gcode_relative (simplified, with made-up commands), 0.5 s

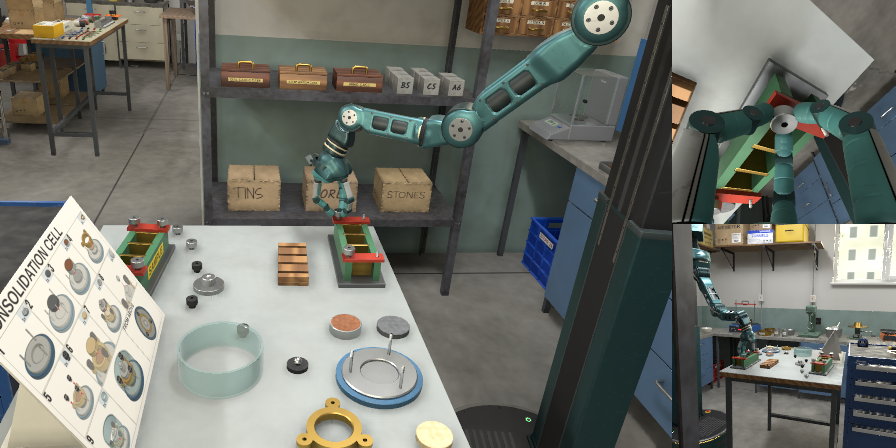R 563 -151 935, -21 -3 -98, -96 -20 21, 22, tips 0 -20 152, 17 10 152, -17 10 152. Base. Camera 569 1231 1538, 0 -91 -42, -100 -3 7

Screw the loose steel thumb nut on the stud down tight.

G91 G1 X0.3 Y0.3 Z-0.1 A-0.1 B-0.1 C11.2 S26.8
M100 (thumb) 0.0 -10.4 3.1
M100 (index) 10.5 6.3 4.1
M100 (middle) -10.8 5.4 4.2
